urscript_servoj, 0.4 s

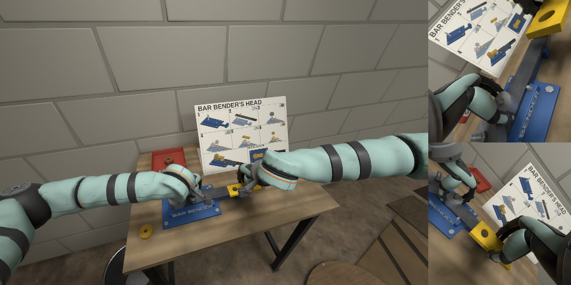R joints 97 61 -91 124 -149 73 -117, 480 -100 126, 0 0 -100, 97 26 0, 30, tips 13 19 105, 18 62 105, 4 62 105. L joints 72 44 -70 112 65 -93 104, 500 59 60, 0 0 -100, -99 17 0, 39, tips 12 -11 105, 19 -63 105, 3 -62 105. Torso joints 230. Base. Camera 160 -1 548, 79 -1 -61, -1 -100 0
servoj([1.6970, 1.0593, -1.5918, 2.1622, -2.5931, 1.2764, -2.0405]) # right
rq_move(159) # right
set_thumb([0.013, 0.019, 0.105]) # right
set_index([0.018, 0.062, 0.105]) # right
set_middle([0.004, 0.062, 0.105]) # right
servoj([1.2511, 0.7690, -1.2183, 1.9628, 1.1423, -1.6251, 1.8131]) # left
rq_move(131) # left
set_thumb([0.012, -0.011, 0.105]) # left
set_index([0.019, -0.063, 0.105]) # left
set_middle([0.003, -0.062, 0.105]) # left
set_torso([0.230])
set_base([0.000, 0.000, 0.0000])

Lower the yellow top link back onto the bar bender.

servoj([1.6987, 1.0601, -1.5912, 2.1634, -2.5917, 1.2775, -2.0412]) # right
rq_move(205) # right
set_thumb([0.014, 0.042, 0.098]) # right
set_index([0.017, 0.047, 0.101]) # right
set_middle([0.004, 0.054, 0.103]) # right
servoj([1.3061, 0.7955, -1.1868, 1.9946, 1.2378, -1.6756, 1.8266]) # left
rq_move(84) # left
set_thumb([0.012, -0.006, 0.105]) # left
set_index([0.018, -0.072, 0.105]) # left
set_middle([0.003, -0.072, 0.105]) # left
